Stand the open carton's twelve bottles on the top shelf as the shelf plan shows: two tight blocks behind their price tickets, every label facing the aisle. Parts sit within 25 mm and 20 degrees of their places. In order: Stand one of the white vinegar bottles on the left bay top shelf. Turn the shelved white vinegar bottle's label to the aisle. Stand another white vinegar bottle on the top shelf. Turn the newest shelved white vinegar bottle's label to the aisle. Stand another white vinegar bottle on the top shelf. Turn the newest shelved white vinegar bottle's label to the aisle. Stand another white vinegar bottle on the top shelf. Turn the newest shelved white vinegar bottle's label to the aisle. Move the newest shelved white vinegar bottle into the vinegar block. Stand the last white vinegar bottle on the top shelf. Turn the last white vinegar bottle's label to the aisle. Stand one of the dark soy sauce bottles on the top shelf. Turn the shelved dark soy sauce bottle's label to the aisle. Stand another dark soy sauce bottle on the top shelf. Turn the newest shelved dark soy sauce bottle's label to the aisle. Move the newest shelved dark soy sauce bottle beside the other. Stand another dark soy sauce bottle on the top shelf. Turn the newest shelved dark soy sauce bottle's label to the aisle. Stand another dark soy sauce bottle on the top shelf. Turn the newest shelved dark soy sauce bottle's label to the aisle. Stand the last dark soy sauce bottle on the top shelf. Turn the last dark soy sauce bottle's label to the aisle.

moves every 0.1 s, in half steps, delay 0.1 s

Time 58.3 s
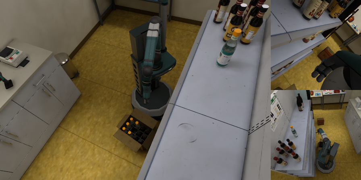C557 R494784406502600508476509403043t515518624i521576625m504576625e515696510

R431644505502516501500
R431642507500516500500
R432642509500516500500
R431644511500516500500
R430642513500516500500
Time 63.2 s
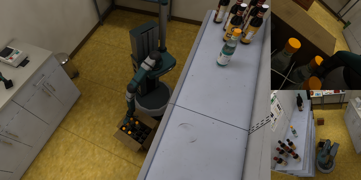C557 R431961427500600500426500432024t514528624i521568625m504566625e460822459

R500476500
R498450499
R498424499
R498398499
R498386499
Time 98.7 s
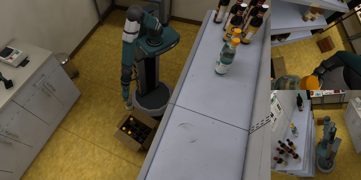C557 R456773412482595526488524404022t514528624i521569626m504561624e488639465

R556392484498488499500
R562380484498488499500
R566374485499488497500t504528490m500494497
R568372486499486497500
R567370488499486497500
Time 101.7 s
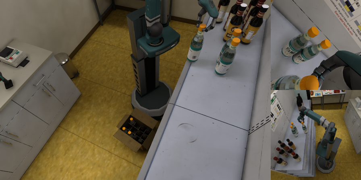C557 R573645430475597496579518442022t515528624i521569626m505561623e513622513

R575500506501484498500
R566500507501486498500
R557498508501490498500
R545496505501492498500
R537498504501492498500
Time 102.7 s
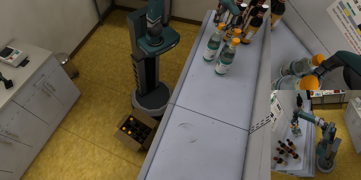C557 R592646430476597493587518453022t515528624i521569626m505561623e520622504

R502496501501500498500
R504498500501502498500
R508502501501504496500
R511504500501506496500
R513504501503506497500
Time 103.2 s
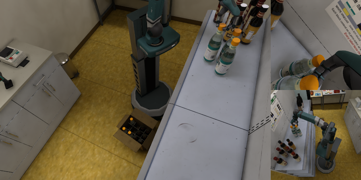C557 R594647430477597494586517451022t515528624i521569626m505561623e520622504

R511506500503506497500
R506508500
R502508501
R501504503
R499502502
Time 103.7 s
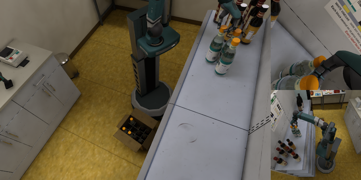C557 R596650430479598496584516449022t515528624i521569626m505561623e521622504

hold
hold
hold
R500494500
hold
hold
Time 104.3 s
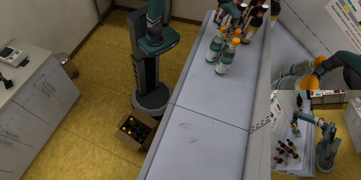C557 R596650430479598496584516449022t515528624i521569626m505561623e521622504

hold
R499498502t503525492i499475491m500497499
R499504502t501510497i499489497m500499499
Rt500499500i500501500m500501500
Rt500497500i500503500m500503500
R502496501t500496500i500504500m500505500
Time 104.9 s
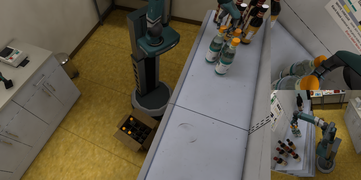C557 R595650430479598496584516449025t515526624i521571626m505562623e521622504

R502488501t500487500i500512499m500516501
R500470500503504499500t500487500i500512499m500520502
R498456499506510500500i500507499
R500458496519526501500t500496500i500501500m500505501
R500470494531546504500
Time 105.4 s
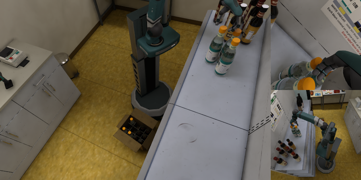C557 R595643431479598501582518445055t515513624i521583625m505583625e525623500

R501478492538560507500i500499500
R499482491538566507500
R497488492534570507500
R494494493530572506500
R493498495525574503500
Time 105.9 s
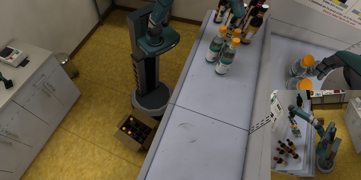C557 R596638430488590541540543419055t515512624i521582625m505582625e537628485

R493500497519574501500
R492500499513562501500
R494500500508544501500
R498500499504522501500
R501500498502508501500
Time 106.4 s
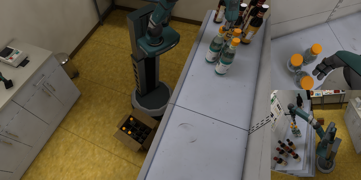C557 R595638430512584553496554416055t515512624i521582625m505582625e538629483

hold
hold
R500518500503498503500
R501536498508498507500
R503552497512498509500
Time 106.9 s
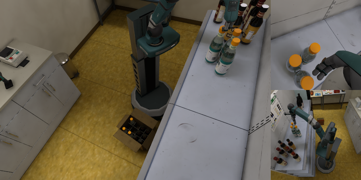C557 R595640430512583555492556417055t515512624i521582625m505582625e538629483

R503558497510500508500
R501548498507500505500
R497532501
R498518499
R500506500500500500500
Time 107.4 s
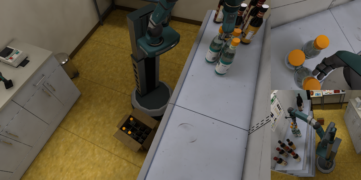C557 R595652430508580560490560421055t515512624i521582625m505582625e537628484

hold
hold
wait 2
R501500498
R501498498
hold
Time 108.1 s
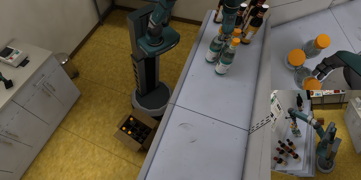C557 R596652430508580560490560421055t515512624i521582625m505582625e537628484

hold
hold
Rt500512500i500488500m500488500
hold
Rt500511500i500488500m500488500
Rt500498500i500498500
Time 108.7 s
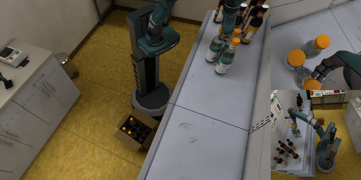C557 R596652430508580560490560421037t515520625i522572626m505571625e537628484

Rt501500500m499500500
Rt501506499i499497499m500499499
Rt501512498i499494499m500498499
R500500500t501515497i499492498m500496498
Rt501513497i500492498
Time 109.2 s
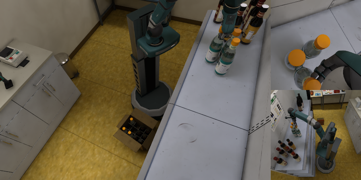C557 R596652430508580559490560421034t515520624i521570625m504569625e537628484

R501500498500498500500t501514497i500491498m500494498
R502500501500488500500
R502500501502476501500m501495499
R504500500502460501500m501496499
R506500500500446500500t500514497
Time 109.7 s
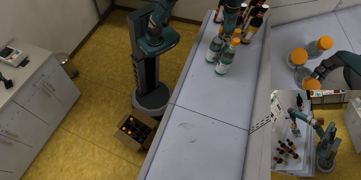C557 R596652430498580560503560420033t516521624i521570625m504568625e539629483

R506502500500440500500
R506502502502442501500
R504500501502456501500
R502500501500470500500t498514497
R499500502500484500500
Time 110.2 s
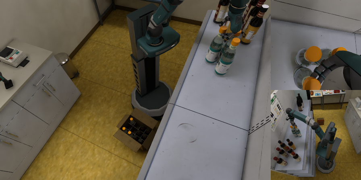C557 R596652430474580554536560428033t516521624i521570625m504568625e542631480

hold
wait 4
R502502501
hold
R499502502
R499502502
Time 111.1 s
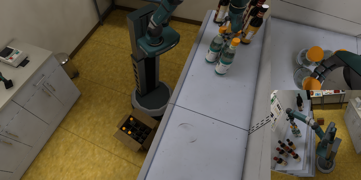C557 R596652430472580552539559430033t515521624i521570625m504568624e542631481

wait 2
Rt500509499i500494499m500498500
Rt500502500i500499500m500499500
Rt500499500i500502500m500502500
Rt500497500i500504500m500504500
Rt500494500i500507500m500509500
R500498500t500491500i500511500m500511501
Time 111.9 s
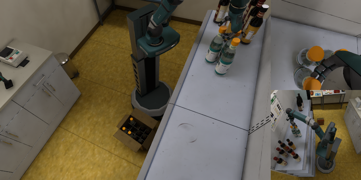C557 R596652430471580552539560430041t515517625i522574625m504572625e542631481

R500486500499500497500t500495500i499508500
R498472499493500495500i499503500m500505500
R497452501490500492500
R492438499487502489500
R474444485488506491500
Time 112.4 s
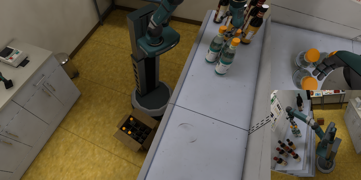C557 R596643430476585547542553426054t515512625i521581625m504581625e542631480

R449456467491510494500t500501500
R417476448496516499500
R391490437498520499500
R378498439497522501500
R371498446497522501500
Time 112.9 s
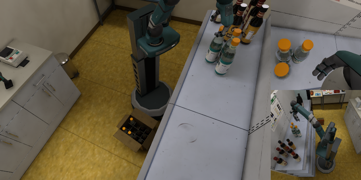C557 R574637417485587546531548418054t515513624i521581625m504581625e533629479

R370500455492524499500
R367500462483524495500
R363498476471522493500
R361496488462522493500
R359496498457524496500
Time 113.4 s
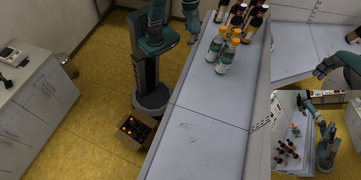C557 R541637409498595531514531406054t515513624i521581625m504581625e518623495

R365498504457524500500
R392500506464518503500
R424500508477512504500
R458502503488506504500
R481502499495502502500
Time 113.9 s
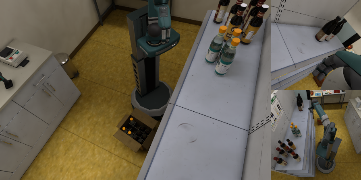C557 R519637410500600506500506400054t515513624i521581625m504581625e515622515

hold
hold
R497500501
hold
R500502500
R500508500e500508500
